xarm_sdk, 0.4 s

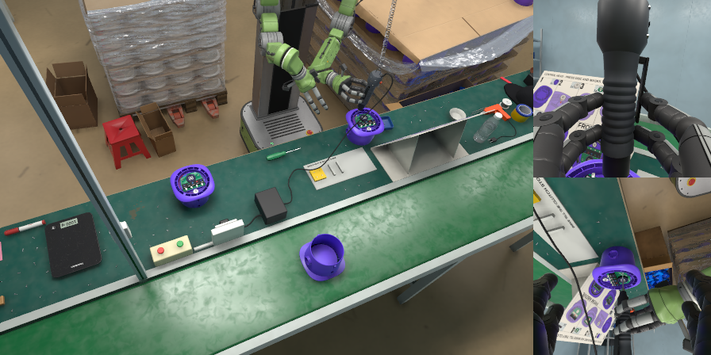R 484 -142 256, 15 58 -80, -97 25 -1, 126, tips 18 -74 147, 18 74 147, -18 74 147, -18 -74 147. L 531 55 240, 91 37 18, 36 -93 8, 36, tips 19 26 152, 18 -26 149, -18 -26 145, -18 18 146. Base. Camera 1423 -847 1400, -47 27 -84, 38 92 8
right.set_servo_cartesian([484.3, -141.9, 256.2, -179.5, 37.1, -104.0])
right.set_gripper_position(850)
right.move_thumb(18.4, -73.9, 146.7)
right.move_index(18.4, 73.7, 146.7)
right.move_middle(-18.4, 73.7, 146.7)
right.move_ring(-18.4, -73.7, 146.7)
left.set_servo_cartesian([531.0, 55.5, 240.4, 23.5, -78.7, 178.4])
left.set_gripper_position(241)
left.move_thumb(18.5, 25.6, 152.2)
left.move_index(18.4, -26.2, 149.1)
left.move_middle(-18.4, -26.2, 145.3)
left.move_ring(-18.4, 17.7, 146.2)
base.move(0.0, 0.0, 0.0)

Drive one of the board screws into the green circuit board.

right.set_servo_cartesian([484.2, -141.7, 256.2, -179.6, 37.1, -104.0])
right.move_thumb(18.4, -73.8, 146.7)
right.move_index(18.4, 73.6, 146.7)
right.move_middle(-18.4, 73.6, 146.7)
right.move_ring(-18.4, -73.6, 146.7)
left.set_servo_cartesian([530.8, 56.1, 240.1, 26.7, -78.5, 175.3])
left.set_gripper_position(144)
left.move_thumb(18.7, 5.5, 147.3)
left.move_index(18.4, -9.2, 144.9)
left.move_middle(-18.4, 21.7, 117.6)
left.move_ring(-18.4, -29.7, 112.3)
base.move(-0.2, 0.1, 0.0)
